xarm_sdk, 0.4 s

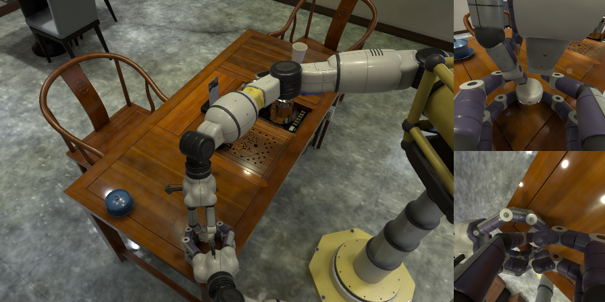R 890 -10 845, 3 38 -93, 1 -93 -38, 0, tips 0 5 232, 29 18 173, -29 18 173, -29 -18 173. L 875 -20 798, 11 -91 -41, -99 -12 0, 50, tips 29 38 235, 29 -38 234, -29 -40 235, -29 41 235. Camera 887 515 1911, -10 -63 -77, -99 13 2
right.set_servo_cartesian([890.3, -10.1, 844.7, -157.8, -1.7, -0.3])
right.set_gripper_position(0)
right.move_thumb(0.4, 5.2, 232.2)
right.move_index(29.5, 18.3, 173.1)
right.move_middle(-29.5, 18.2, 173.2)
right.move_ring(-29.5, -17.5, 173.3)
left.set_servo_cartesian([875.5, -20.2, 797.5, -179.9, -66.1, -83.1])
left.set_gripper_position(212)
left.move_thumb(29.5, 38.1, 234.5)
left.move_index(29.5, -37.8, 234.2)
left.move_middle(-29.5, -40.1, 234.9)
left.move_ring(-29.5, 40.7, 235.0)

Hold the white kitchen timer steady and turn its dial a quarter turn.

right.set_servo_cartesian([890.2, -9.9, 851.7, -158.0, -1.5, -0.2])
right.move_thumb(0.4, 0.2, 234.2)
right.move_index(29.5, 18.4, 173.3)
right.move_middle(-29.5, 18.5, 173.2)
right.move_ring(-29.5, -18.3, 172.7)
left.set_servo_cartesian([875.5, -19.7, 797.3, -179.9, -66.0, -83.1])
left.set_gripper_position(213)
left.move_thumb(29.5, 37.8, 234.1)
left.move_index(29.5, -38.2, 234.3)
left.move_middle(-29.5, -15.1, 226.9)
left.move_ring(-29.5, 16.7, 228.0)
